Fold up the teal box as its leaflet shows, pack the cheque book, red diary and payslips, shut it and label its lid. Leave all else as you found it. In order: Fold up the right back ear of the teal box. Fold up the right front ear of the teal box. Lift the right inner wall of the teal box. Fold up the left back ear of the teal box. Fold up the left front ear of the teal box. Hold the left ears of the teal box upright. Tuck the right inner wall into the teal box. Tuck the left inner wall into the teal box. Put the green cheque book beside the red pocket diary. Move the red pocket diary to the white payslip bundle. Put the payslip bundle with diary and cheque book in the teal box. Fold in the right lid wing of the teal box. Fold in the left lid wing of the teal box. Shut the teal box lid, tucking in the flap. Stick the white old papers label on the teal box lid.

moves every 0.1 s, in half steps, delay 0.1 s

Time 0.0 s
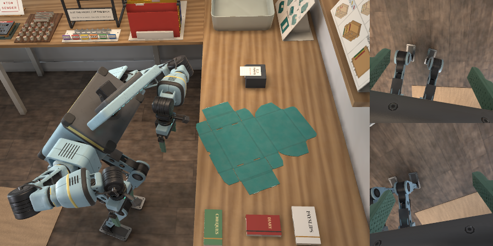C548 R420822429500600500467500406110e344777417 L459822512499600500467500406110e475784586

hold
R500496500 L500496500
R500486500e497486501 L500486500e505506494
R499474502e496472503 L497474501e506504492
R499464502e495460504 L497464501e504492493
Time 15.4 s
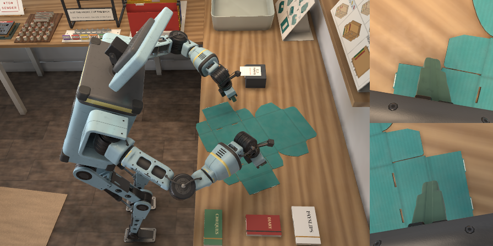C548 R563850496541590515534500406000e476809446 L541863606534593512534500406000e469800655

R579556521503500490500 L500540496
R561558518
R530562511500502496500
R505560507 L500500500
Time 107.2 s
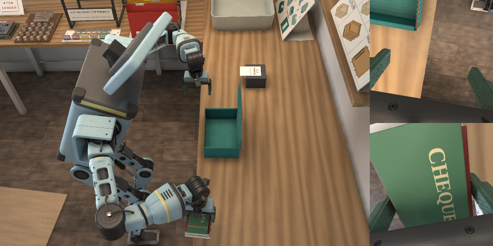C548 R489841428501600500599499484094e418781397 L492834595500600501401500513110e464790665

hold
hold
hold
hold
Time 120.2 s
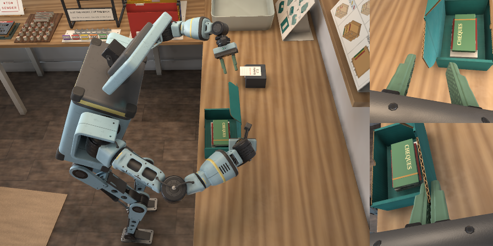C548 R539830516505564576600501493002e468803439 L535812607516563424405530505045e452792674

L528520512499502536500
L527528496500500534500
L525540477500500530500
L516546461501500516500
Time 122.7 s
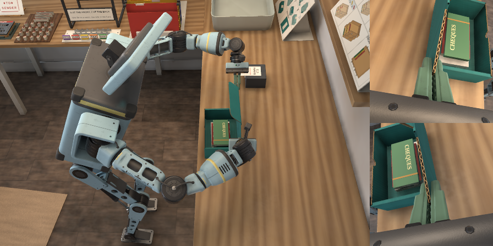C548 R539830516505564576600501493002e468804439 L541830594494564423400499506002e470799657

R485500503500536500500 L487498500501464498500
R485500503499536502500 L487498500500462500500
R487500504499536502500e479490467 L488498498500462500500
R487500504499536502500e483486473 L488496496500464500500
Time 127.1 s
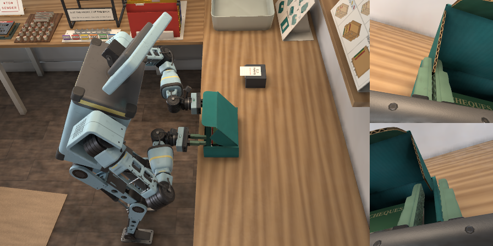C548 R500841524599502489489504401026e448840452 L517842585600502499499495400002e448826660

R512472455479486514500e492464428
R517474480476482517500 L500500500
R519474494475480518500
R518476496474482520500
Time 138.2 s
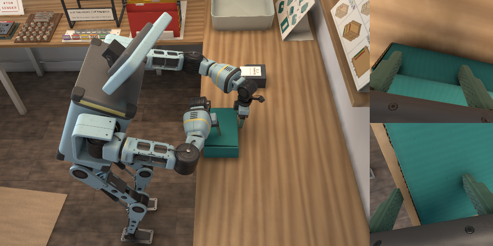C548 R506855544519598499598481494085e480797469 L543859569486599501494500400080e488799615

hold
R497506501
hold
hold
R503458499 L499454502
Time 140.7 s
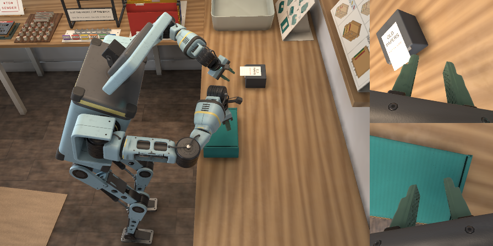C548 R526837542520598499531493405035e481793474 L536835626560578520439560449036e454785674

R522496498507538499500 L508506558513528480500
R522498498507538499500 L509508557515528481500
R519498499505534498500 L511508557515528481500
R512498499504522497500 L512510556513528480500
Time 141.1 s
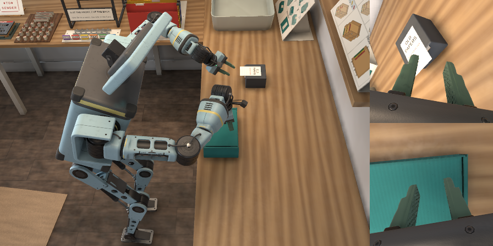C548 R530836541520598499503498400035e481793476 L538837638574566513440574468036e440785681

L512510556513528480500
R501500498 L508512554515528481500
L508512554515528481500
L510512555513528480500
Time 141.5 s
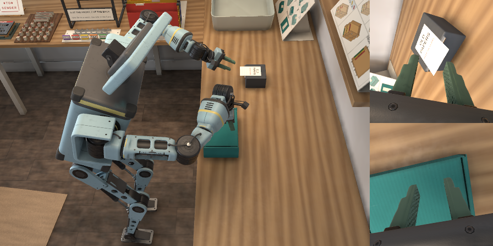C548 R532836541521598498493500400035e481793476 L541839651585553503447584488036e430784685

L510510550512528481500
L504508531507518490500
hold
hold
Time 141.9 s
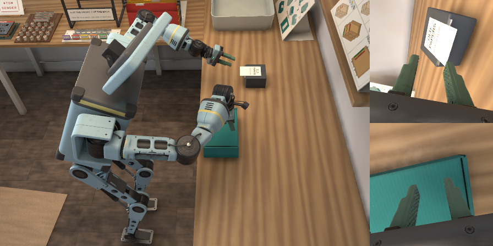C548 R532836541521598498494500400035e481793476 L543841661590543491457590504036e426784686

hold
L503512499499500493500
L506524497500498487500
L509530496499498484500
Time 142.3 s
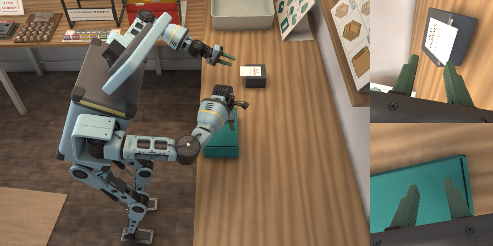C548 R532836541521598498494500400035e481793476 L543842661591541491460591504036e426785686

L512528495498498483500e511540492
L512538495498498478500
L514546494500498475500
L527534492499498479500
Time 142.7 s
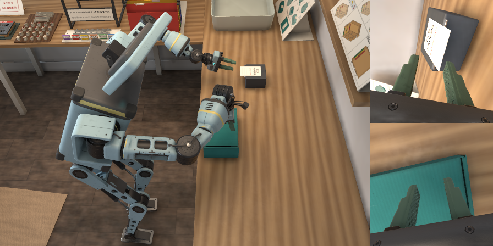C548 R532836541521598498494500400035e481793476 L545849660596528492472596502036e429793684

L538522493498498487500
L543512495
L538506497
L522500500
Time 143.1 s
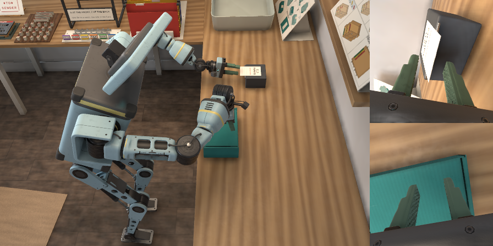C548 R532836541521598498494500400035e481793476 L552855658598518493482598501036e435803679

hold
L500500500
L500500500500500500464
hold
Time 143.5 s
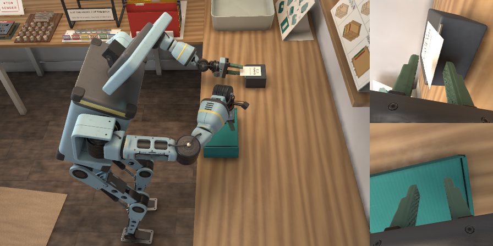C548 R532836541521598498494500400035e481793476 L555855658598518493482598501036e437805678

hold
hold
hold
hold
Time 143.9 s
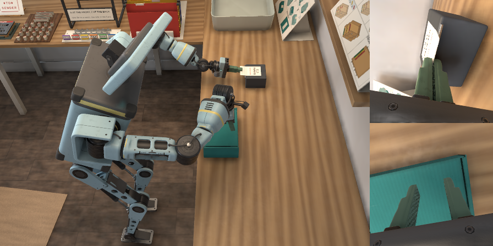C548 R532836541521598498494500400035e481793476 L556854658598517493483599501000e437805678

hold
L500504500502500501500
hold
hold
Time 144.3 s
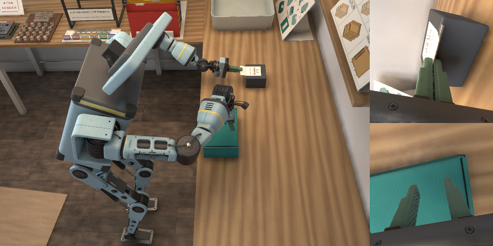C548 R532836541521598498494500400035e481793476 L556854658598517493483599501000e437805678

L490482502
L479458501
L461438502
L449432498
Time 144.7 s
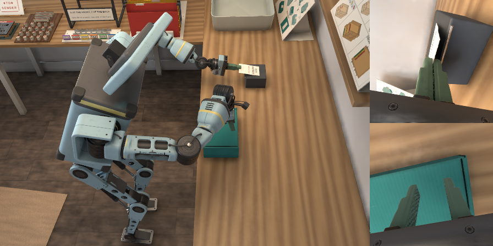C548 R532836541521598498494500400035e481793476 L553849658598518493482598501000e435801680

L439436482501502498500
L437444460499502497500
L445464433500500496500
L458484412498500495500
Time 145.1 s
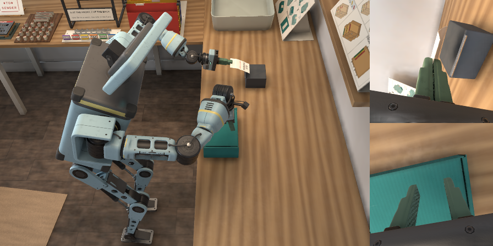C548 R532836541521598498494500400035e481793476 L540836653598517493483599501000e425789685

L466498401498500495500
L470500398499500493500
L470502398
L471502399498500495500e534544482
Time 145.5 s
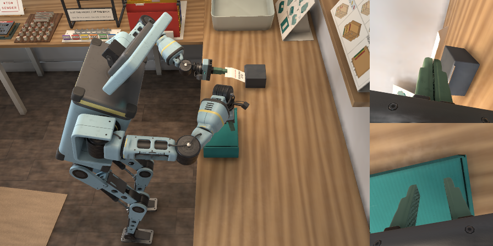C548 R532836541521598498494500400035e481793476 L532835632599513493487599501000e427792685

L471500399499502493500
L470500401499502493500
L469504400500500496500
L469502400500500496500
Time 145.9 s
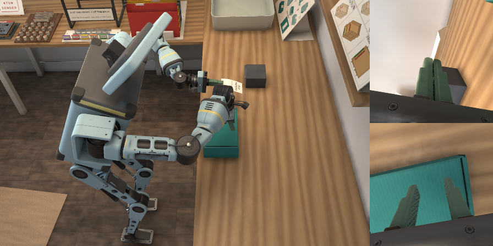C548 R532836541521598498494500400035e481793476 L525836610599509493491600501000e434803680

L469502400498500495500e542572445
L470502401498500495500e543572439
L470500401499500493500e541572431
L470502401e534572423
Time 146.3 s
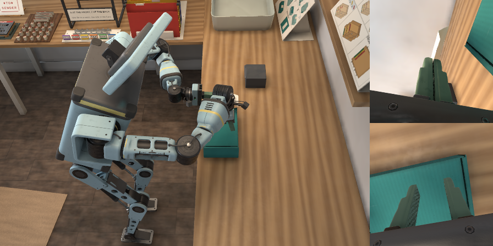C548 R532836541521598498494500400035e481793476 L518836589600506493494600501000e443819669

L469502400498500495500e530570416
L469504400498500495500e526566412
L471510404500500496500e519558411
L476516416500500496500e512548416
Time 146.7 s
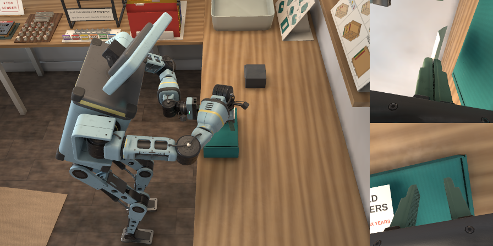C548 R532836541521598498494500400035e481793476 L511837567600502493498600500000e449834651

L486532445e501532446
L499542477
L503530495
hold
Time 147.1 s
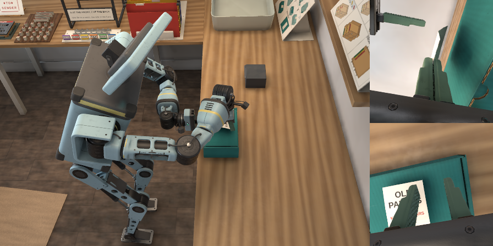C548 R532836541521598498494500400035e481793476 L509844557600500493500600500000e450841639

L500502500
hold
R499504506
R494522537 L500510500
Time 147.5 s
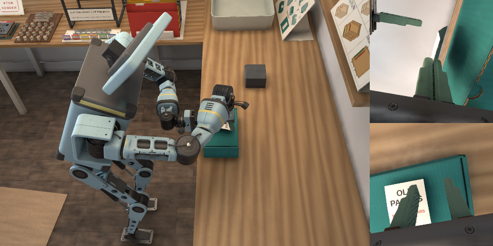C548 R532836541521598498494500400035e481793476 L509844557600500493500600500000e450842638

R486542570 L500520500
R486552574500502500500 L499526502
R491554556 L499524502
R496554529e492518528 L501516498
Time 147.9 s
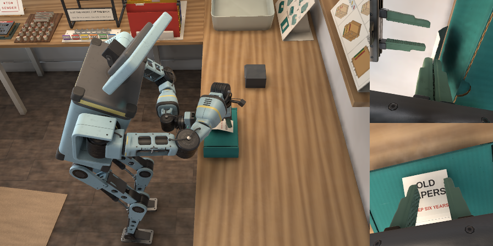C548 R530845554520598498493500400035e480796487 L509848557600500493500600500000e449842638

R498548508
R500530500
hold
hold
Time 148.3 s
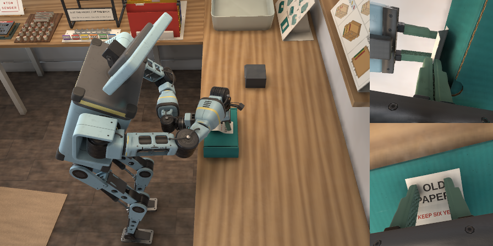C548 R529853556521598498493500400035e479800491 L509850557600500493500600500000e448843638

hold
hold
R500504500
R500508500
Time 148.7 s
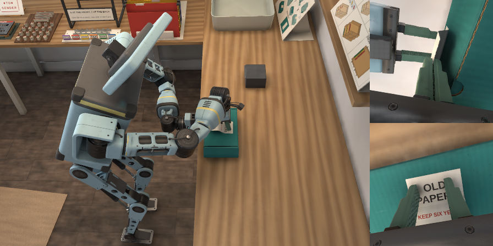C548 R529853556521598498493500400035e479800491 L509850557600500493500600500000e448843638

R500510500
hold
hold
L500496500500500500516
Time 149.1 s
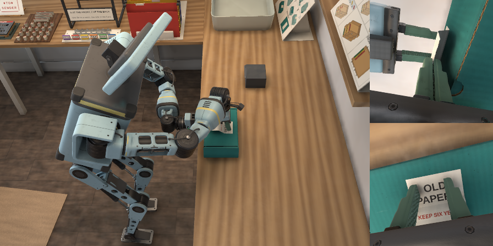C548 R529853556521598499493500400035e479800491 L509850557600500493500600500000e448843638

L500492500
hold
hold
L500500500
